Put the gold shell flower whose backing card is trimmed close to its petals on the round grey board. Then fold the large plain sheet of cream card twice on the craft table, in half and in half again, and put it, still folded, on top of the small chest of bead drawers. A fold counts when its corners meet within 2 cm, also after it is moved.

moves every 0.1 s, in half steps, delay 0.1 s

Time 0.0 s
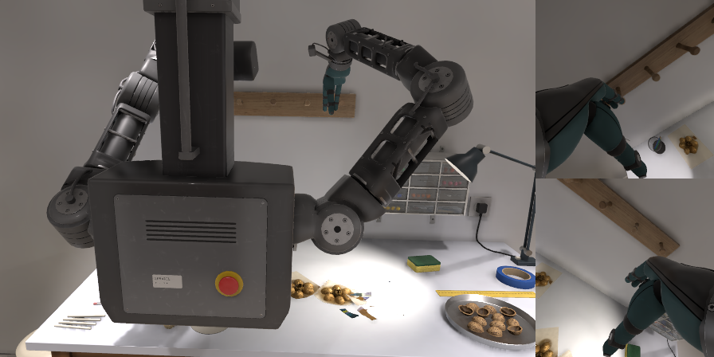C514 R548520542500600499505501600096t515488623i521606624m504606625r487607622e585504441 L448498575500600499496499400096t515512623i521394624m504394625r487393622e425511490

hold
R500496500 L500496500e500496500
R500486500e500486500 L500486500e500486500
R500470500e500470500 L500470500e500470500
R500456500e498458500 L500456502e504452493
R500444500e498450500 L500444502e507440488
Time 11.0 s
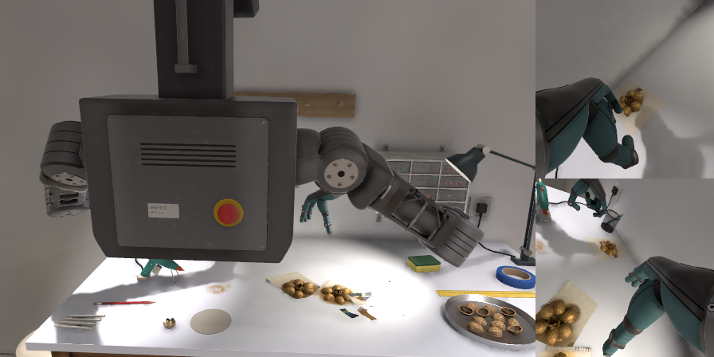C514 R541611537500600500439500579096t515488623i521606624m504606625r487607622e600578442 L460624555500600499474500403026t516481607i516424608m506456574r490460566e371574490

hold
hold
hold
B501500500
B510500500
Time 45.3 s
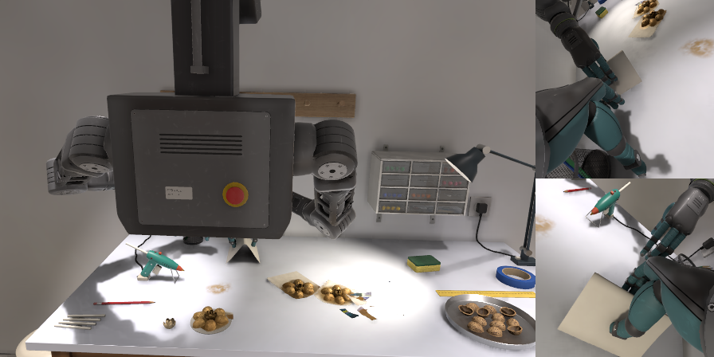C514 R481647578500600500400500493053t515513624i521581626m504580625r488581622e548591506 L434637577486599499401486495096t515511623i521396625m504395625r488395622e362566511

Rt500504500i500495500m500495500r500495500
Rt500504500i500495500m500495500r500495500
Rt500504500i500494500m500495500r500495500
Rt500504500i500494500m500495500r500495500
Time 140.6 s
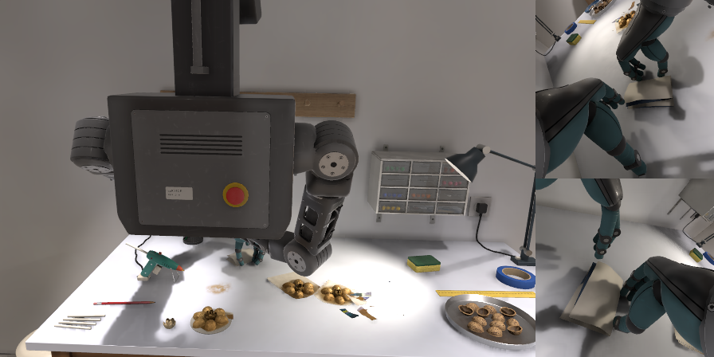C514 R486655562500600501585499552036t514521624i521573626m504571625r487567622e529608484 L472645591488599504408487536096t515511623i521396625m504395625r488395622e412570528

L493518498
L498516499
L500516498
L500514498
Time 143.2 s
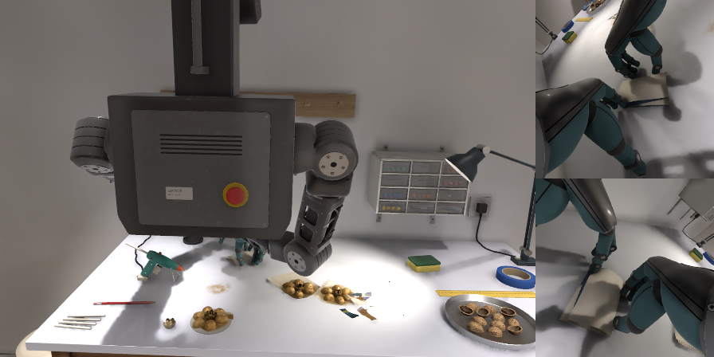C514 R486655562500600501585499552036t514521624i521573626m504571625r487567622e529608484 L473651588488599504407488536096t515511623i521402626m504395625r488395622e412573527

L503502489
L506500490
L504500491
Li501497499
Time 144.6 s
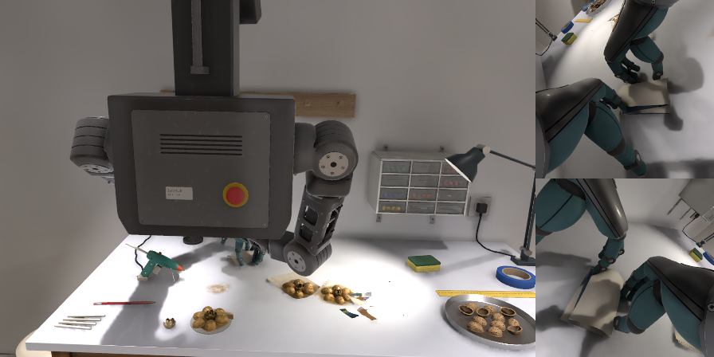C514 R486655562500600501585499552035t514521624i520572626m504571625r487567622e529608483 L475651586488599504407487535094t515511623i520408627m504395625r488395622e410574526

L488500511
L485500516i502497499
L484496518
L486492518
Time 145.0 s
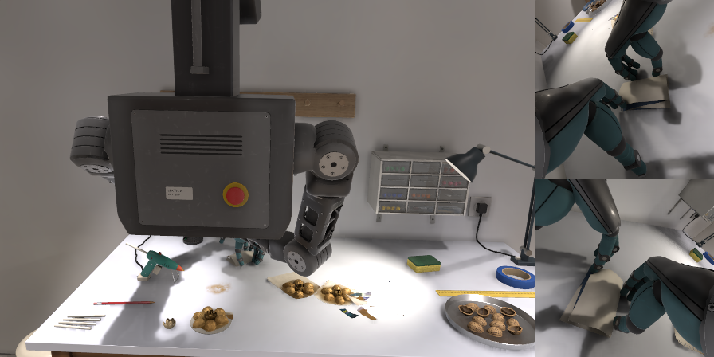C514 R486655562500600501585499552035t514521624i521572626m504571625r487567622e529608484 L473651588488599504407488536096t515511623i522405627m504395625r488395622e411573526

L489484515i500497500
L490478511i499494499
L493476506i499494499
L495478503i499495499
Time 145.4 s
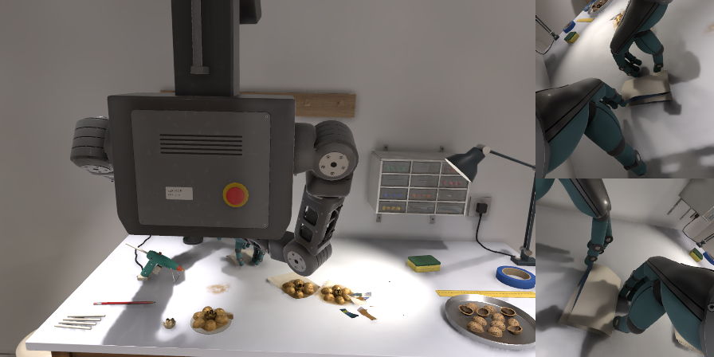C514 R486655562500600501585499552035t514521624i521572626m504571625r487567622e529608484 L470648591488599504408488536096t515511623i522401626m504395625r488395622e412571528

L498486500
Rt501496500i500504500m500506500r500511500
hold
hold
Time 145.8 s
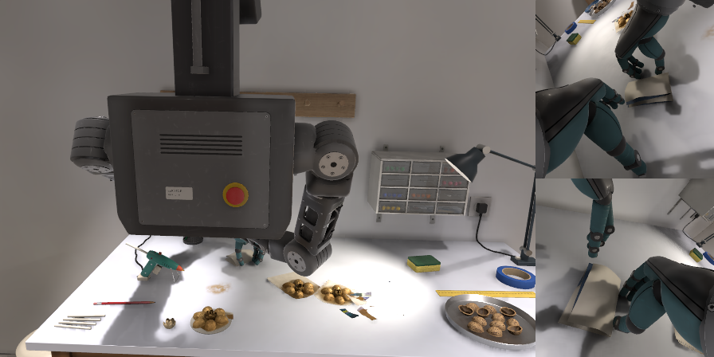C514 R486655562500600501585499552036t514522624i521573626m504572625r487568622e529608484 L470645592488599504408487536096t515511623i521395625m504395625r488395622e411571528

hold
Rt501501501i500498500m500496500r500489500 L489500488500504500500
L476498477500510500500
L459498467500516500500
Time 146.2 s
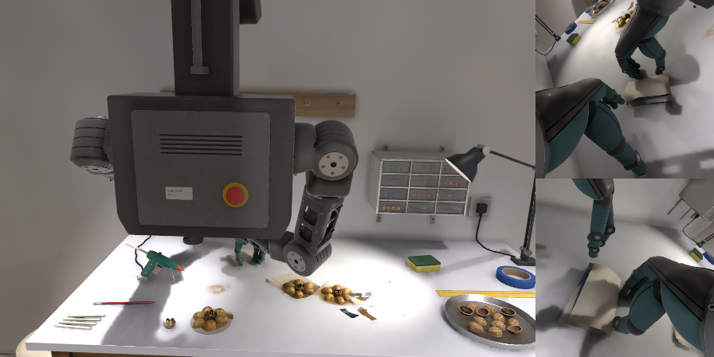C514 R486655562500600501585499552039t514520624i521573625m504575625r487575622e529608484 L469645591488599504408488537096t515511624i521396625m504395625r488395622e410571528

Rt501502500m500498500 L453500460500518500500
L456504455498518500500
L460510454498518500500
L470510462498514500500
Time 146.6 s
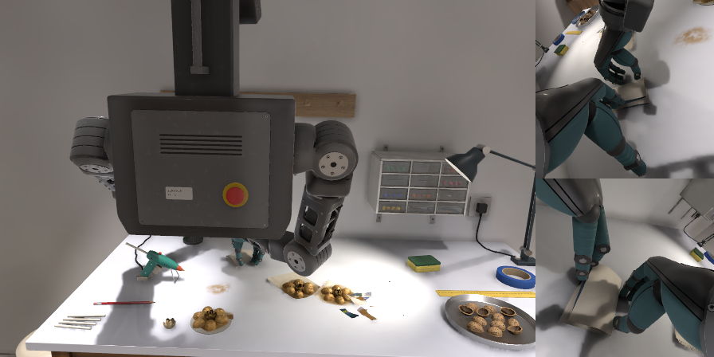C514 R485655562500600501585500552035t514521624i520572625m504571625r487566622e529608484 L461645584489599506413487547096t515511623i521396625m504395625r488395622e397573525

L478510470500510500500
L489506482
hold
L500500498
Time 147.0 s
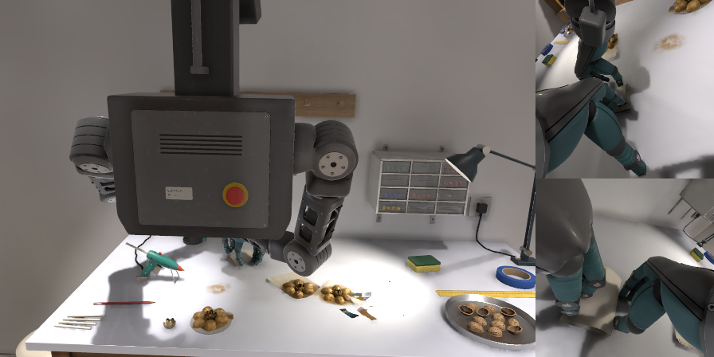C514 R485655562500600501585500552035t514521624i521572625m504571625r487566622e529608484 L456646578489599507417487554096t515511623i521396625m504395625r488395622e390575522

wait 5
L500500500
hold
hold
hold
L500506502
L499512502
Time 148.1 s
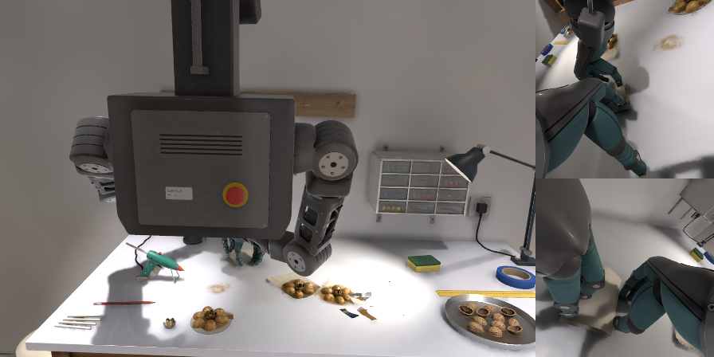C514 R485655562500600501585500552035t514521624i521572625m504571625r487566622e529608484 L456646578489599507416487553096t515511623i521396625m504395625r488395622e390575522

L498516500
L498516499
L500516498
L500514498
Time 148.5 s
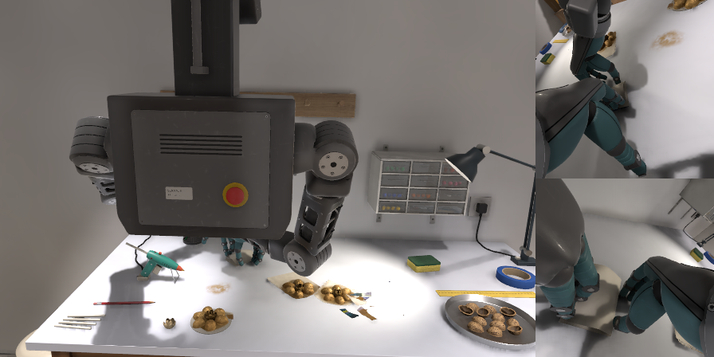C514 R486655562500600501585500552035t514521624i521572625m504571625r487566622e529608484 L456649578489599506416487553096t515511623i521396625m504395625r488395622e392576522

L501510498
L503508497
L507506494
L508504490
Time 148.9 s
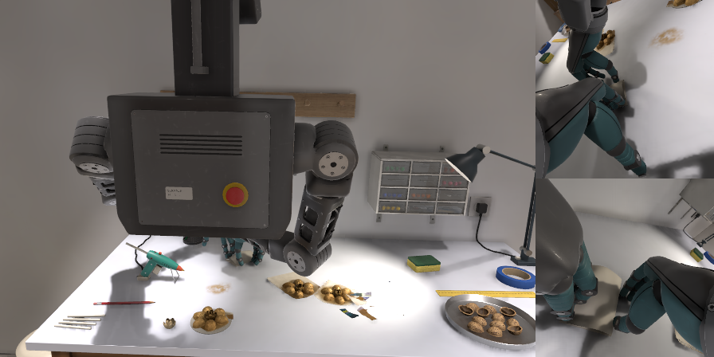C514 R485655562500600501585500552035t514521624i520572625m504571625r487566622e529608484 L456651578489599506416487553096t515511623i521396625m504395625r488395622e392577522

L509502487
L511502487
L511502487i500497499
L509500487
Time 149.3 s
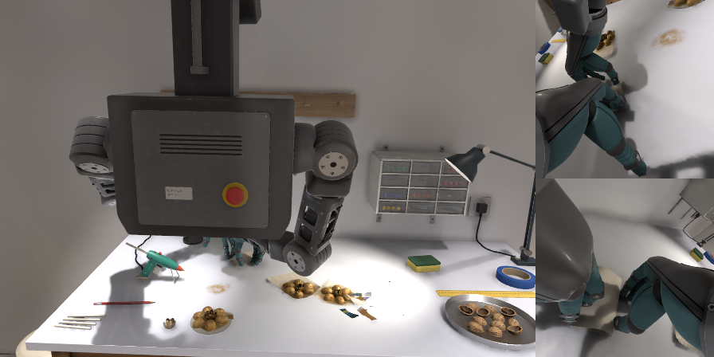C514 R485655562500600501585500552035t513522624i520571625m504571625r487566622e529608483 L458651577489599507416487553096t515511623i521399626m504396625r488396622e392577522

Li500495498r500499500
L504502493i500494498m501499500
Li500494498
Li501492497
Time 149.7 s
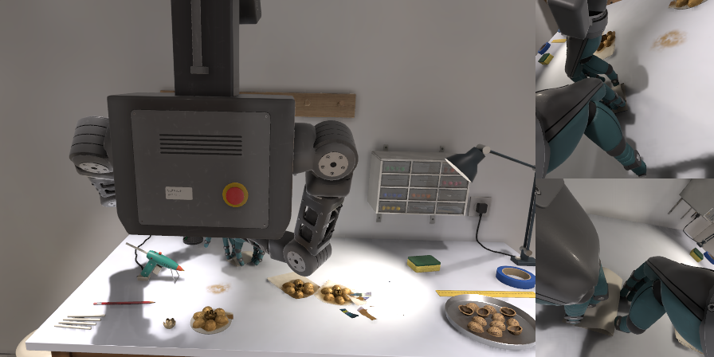C514 R486655562500600501585500552034t512522624i520571625m504571625r487566622e529608483 L458651576489599507416487553096t515511623i521399626m504396625r488396622e392577521

Lr500498499
L505502495i501492497
L506502492
L508500490
L508500490i500491496m500499500r499498500
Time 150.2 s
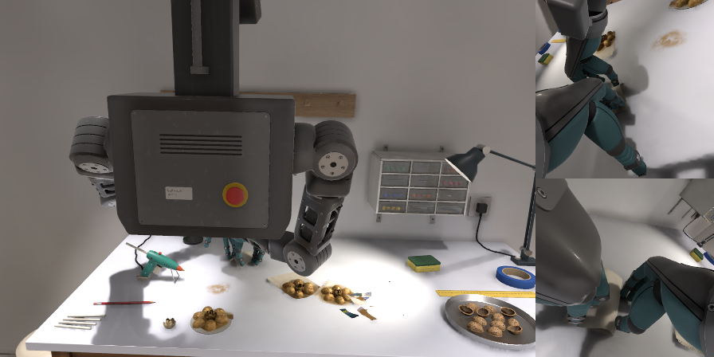C514 R486655562500600501585500553033t512523624i521571625m504571625r487566622e529608483 L459651575489599507416487553096t515511623i521398626m504396625r488396621e392578521

L503500495r499497500
L499500502i500490496m500498500
L492498508i501490496
L489496513
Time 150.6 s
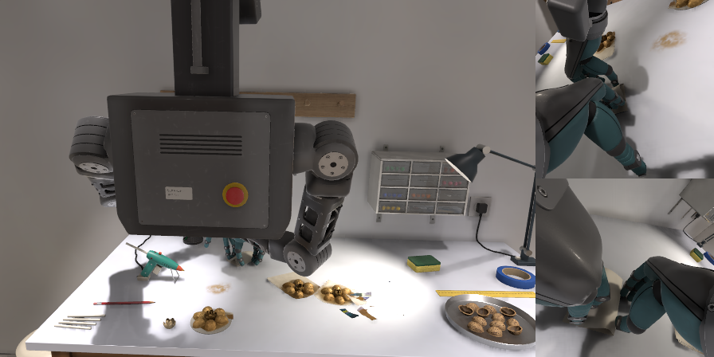C514 R486655562500600501585500553033t512523624i521571625m504571625r487566622e529608483 L458651576489599507416487553096t515511623i521397625m504395625r487395622e391577521

L485492516r500499499
L484490518m500501500
L480486519r500501500
L481482521i500501500r500502500
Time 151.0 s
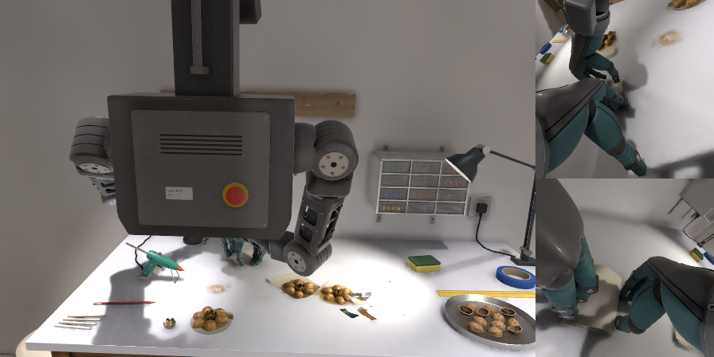C514 R486655562500600501585500553033t512523624i521571625m504571625r487566622e529608483 L456649579489599506416487553096t515511623i521392623m504395625r487393621e392576522

L481478521i500504501
L482478521
L485482514
L491490506i500497499
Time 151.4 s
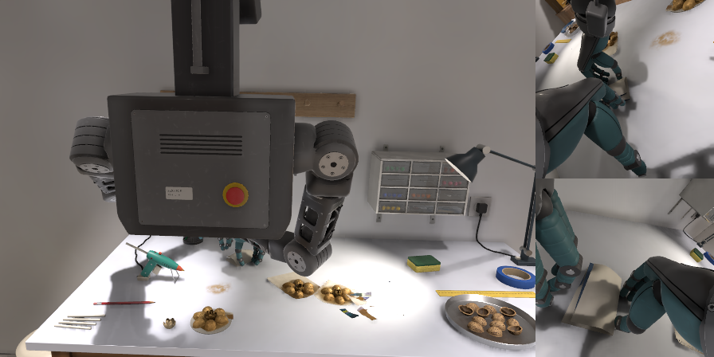C514 R486655562500600501585500553033t512523624i521571625m504571625r487566622e529608484 L452645583489599507416487553096t515511623i521399626m504395625r487395621e392574523

L496498501
hold
hold
L510506489
L519510479
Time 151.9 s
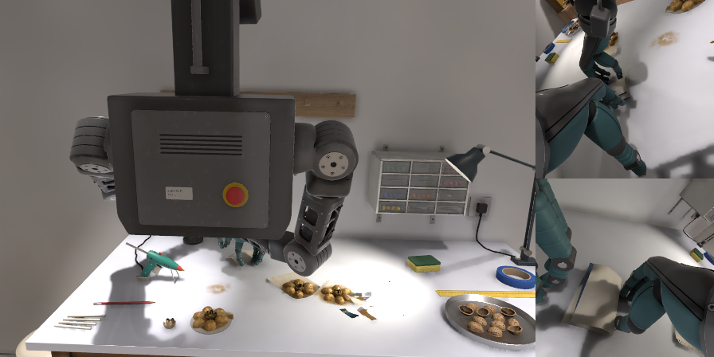C514 R486655562500600501585500553033t512523624i521571625m504571625r487566622e529608484 L451644584489599506416487553096t515511623i521398625m504395625r487395621e392573524

L526512471
L524512473
L518514479e500502498
L513516485
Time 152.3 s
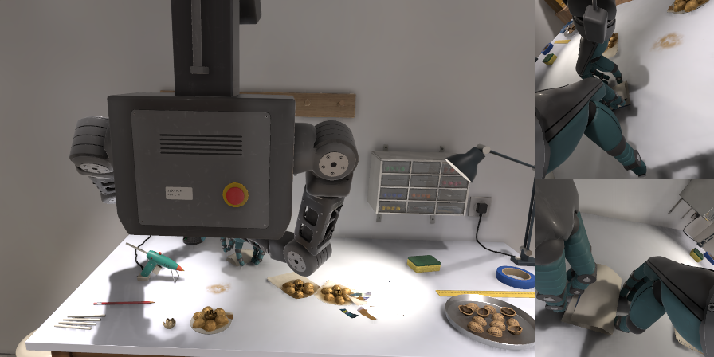C514 R486655562500600501585500553033t513523624i521571625m504571625r487566622e529608484 L455646579489599507416487553096t515511623i521398625m504395625r487395621e391575523

L506514492
L503516495
L501514498
L500512498
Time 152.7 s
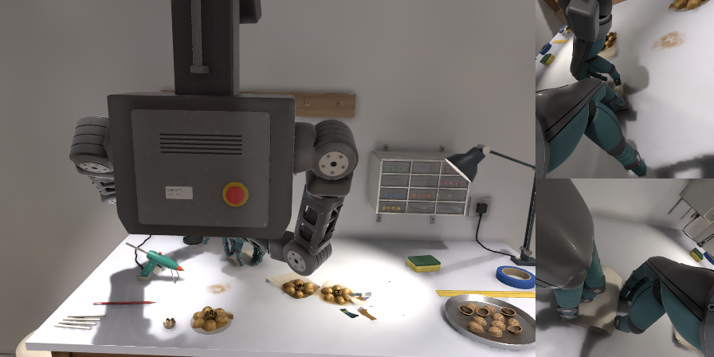C514 R486655562500600501585500552033t513523624i521571625m504571625r487566622e529608483 L457649577489599507416487553096t515511623i521398625m504395625r487395621e392576522

L501508498
L503506495
L506504492i500497499
L508504490i500496499
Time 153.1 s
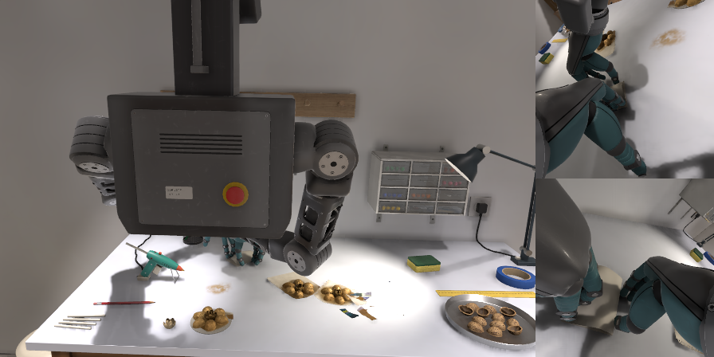C514 R486655562500600501585500552033t513523624i521571625m504571625r487566622e529608483 L457651577489599506416487553096t515511623i521398626m504395625r487395621e392577522

L509502487
L511502485i500494498
L513502485
L513502485i501493498r501499500
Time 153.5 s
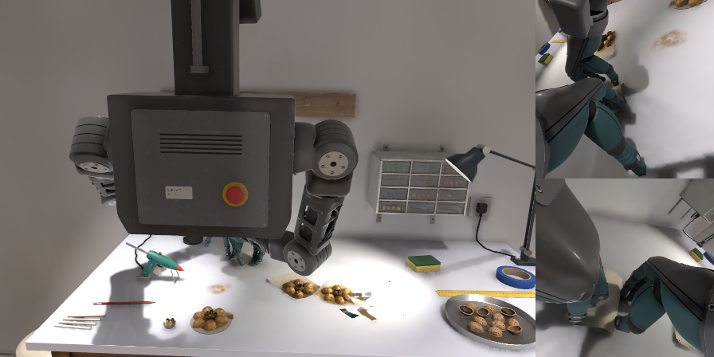C514 R486655562500600501585500552033t513523624i520571625m504571625r487566622e529608483 L459651576489599507416487553096t515511623i521399626m504397625r487396621e392577522

L511500487
L510502489i501493497m500498500r500497500
L508502492i500492497m500497500r500497500
hold
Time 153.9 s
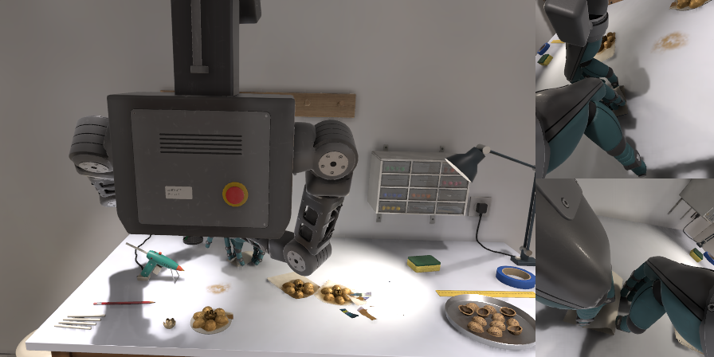C514 R486655562500600501585499552033t512523624i520571625m504571625r487566622e529608483 L460651574489599507416487553096t515511623i521398626m504397625r488397622e392577521

Lm500496499r500496500
Li501491497r500496499
Li501491496m500496499r500496499
L503502497r500496499
L499500502i500491497r500496499
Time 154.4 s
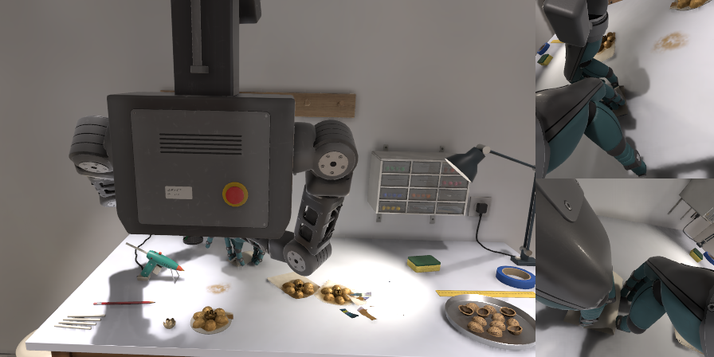C514 R486655562500600501585499552032t511524624i520571625m504571625r487566622e529608483 L460651574489599507416487553096t515511623i521397625m504397625r488396622e392577521

L494498508r500496499
L489496513
L484492518i500495498r499498499
L482490521i500497498m500502500
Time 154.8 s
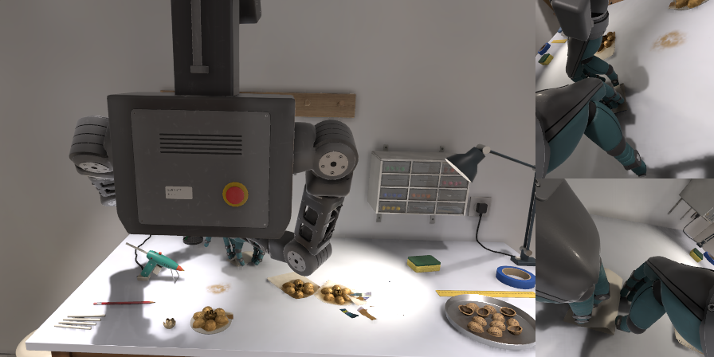C514 R486655562500600501585499552032t512524624i521571625m504571625r487566622e529608483 L458650576489599507416487553096t515511623i521392623m504393625r488393621e392577522

L481486523500498500500i500499499r499501500
L477482524500492500500i500504502r500502500
L476476527500484500500i500505503r500503501
L476474527500478500500
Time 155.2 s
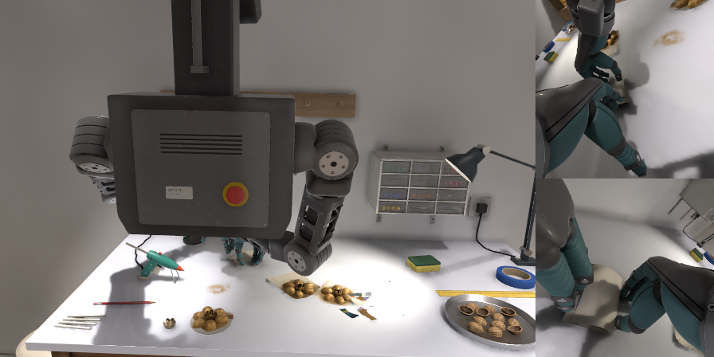C514 R486655562500600501585499553032t512523624i521571625m504571625r487566622e529608483 L454647581489599506415488551096t515511623i521391623m504395625r487394621e392575523

Rt503494501i500506500m500506500r500507500 L480472528500476500500i500504501
Rr500512500 L485472524500476500500
L490478519500480500500
L494488510
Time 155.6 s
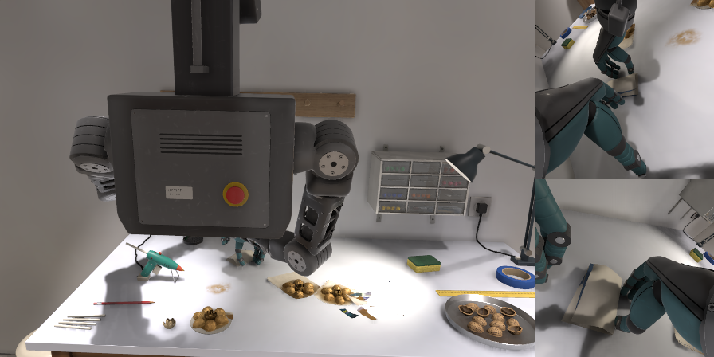C514 R486655562500600501585499552038t512523624i521575625m504576625r487574622e529608483 L451642586488599504408488536096t515511623i521397625m504395625r487395622e389573523

hold
Rt503500500i500495500m500495500r500489500
hold
R499508496 L498498499
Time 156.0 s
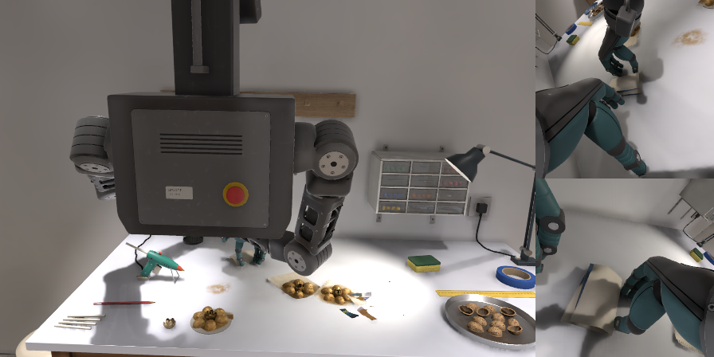C514 R486655562500600501585500552038t513521624i521575625m504574625r487572622e529608483 L450641587488599504407488534096t515511624i521396624m504395625r487395622e388573523

R501500494 L488488495
R504486491 L477474491
R502470493 L463460484
R500458500500498500500t500494500i500506500m500506500r500511500 L452452481500498500500e438480484
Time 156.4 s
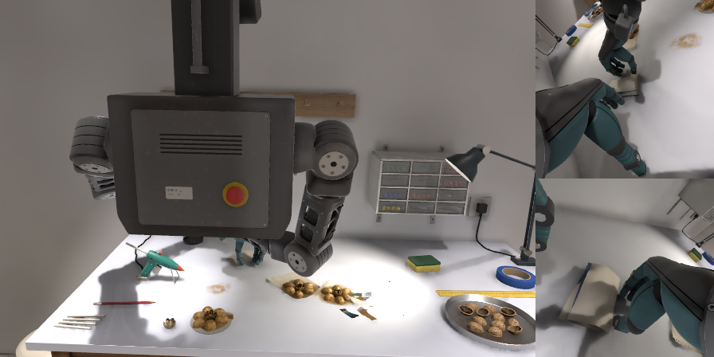C514 R486654561500600500585499552034t515522624i521571625m504571625r487566622e530608483 L447637586488599504407487534096t515511624i521396624m504395625r487395622e385572522

R494458508500494500500 L440454476500488498500e423480472
R489464515500490500500 L433462469497478495500
R488476517500486498500 L426470460496470493500
R487488515500482498500 L422474459498470492500
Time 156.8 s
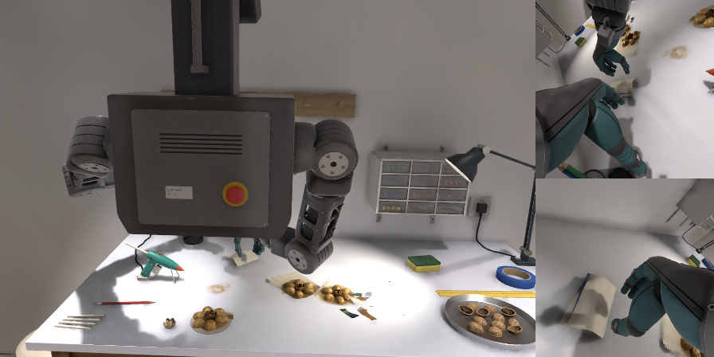C514 R485646563500600501583499556046t515517624i521577625m504577625r487577622e530607485 L436629580490599502404490525096t515511624i521396624m504395625r487395622e371569517

R489496515500482498500 L424478461499470494500
R489498515500484500500 L434482465499474496500
R493498514500486500500 L450484471499480496500
R494500510500488500500 L462488480499486496500
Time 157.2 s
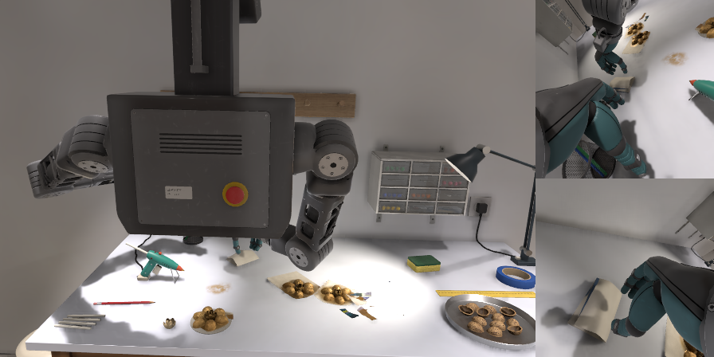C514 R483645566501600500575499566046t515516624i521577625m504577625r487577622e531606487 L421624573493600501400493505096t515511624i521396624m504395625r487395622e354566504

R497500505 L479494489498492499500
hold
hold
hold
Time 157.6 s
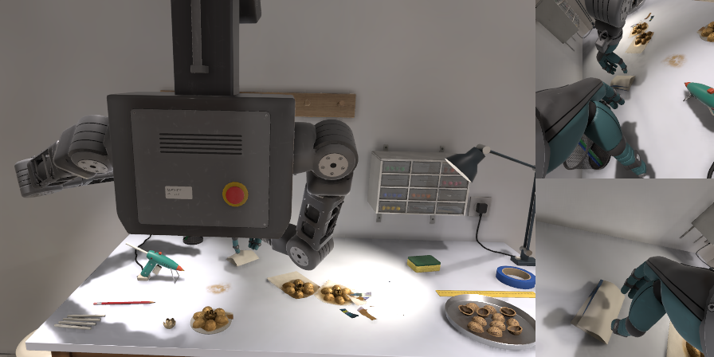C514 R482645567501600500573499569046t515516624i521577625m504577625r487577622e531606488 L418623571494600499400494500096t515511624i521396624m504395625r487395622e349564499

hold
Rt500498501i500503500m500501500
Rt500486502i500517499m500509500r500504500
Rt498469497i500533493m500526497r500515499
Rt498458488i500540487m500543489r500536493
Rt500463484i500534484m500541485r500545485
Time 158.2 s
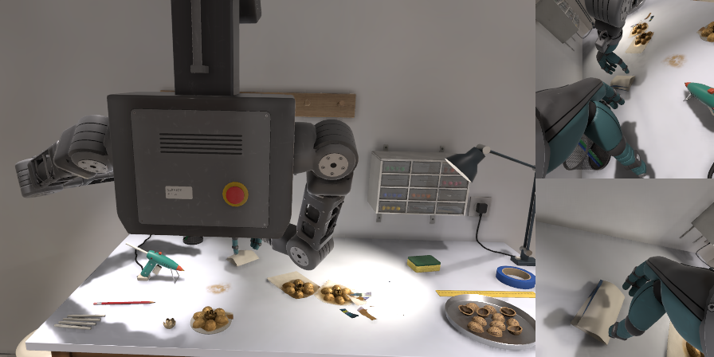C514 R482645567501600500573499569073t514503625i521594624m504587625r487582622e531606488 L418623571494600499400494501096t515511624i521396624m504395625r487395622e350564499

Rt501476484i500522487m500525488
Rm500513492
Rt501496495r500508494
hold
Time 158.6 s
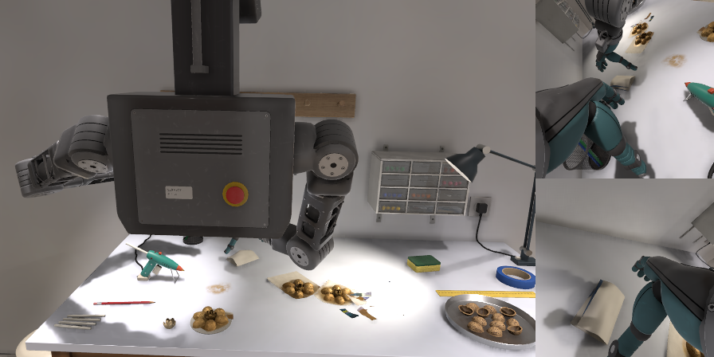C514 R482645567501600500573499569096t514465608i521629608m504627610r487626608e531606488 L418623571494600499400494501096t515511624i521396624m504395625r487395622e350564499

R499508502t501507507i500489510m500488510r500490509
R498520507t500512510i500488510m500488510r500489509
R498530507502502500500i500487510m500487510r500488509
R497532505t500509506r500494504
